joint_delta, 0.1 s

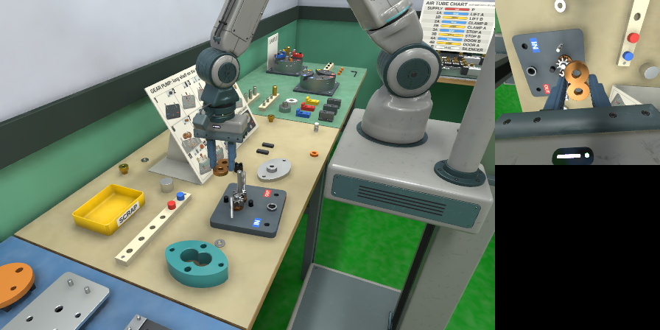R joints -15 32 24 122 -26 31 -41, 405 242 142, 0 0 -100, 99 15 0, 34. Torso joints 614. Base. Camera 79 831 550, 35 -78 -52, -91 -40 0

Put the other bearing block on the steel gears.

R502503501496501502497491 B470500501
